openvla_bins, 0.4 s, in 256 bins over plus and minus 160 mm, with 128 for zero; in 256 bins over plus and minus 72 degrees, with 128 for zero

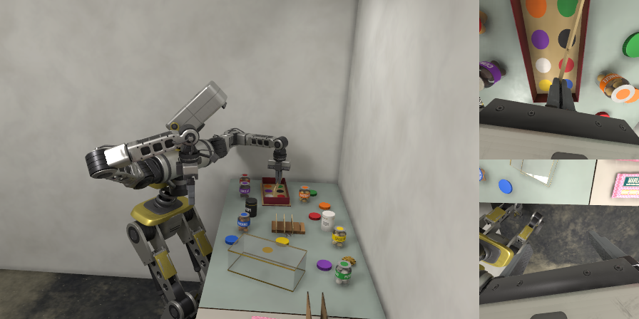R -167 116 1384, -2 94 35, 17 34 -92, 110. L 201 113 2107, -2 94 35, 97 11 -24, 2. Base. Camera 938, 2 -94 -35

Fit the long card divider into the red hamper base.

128 128 128 128 128 128 255 122 118 156 127 130 129 0 128 128 128
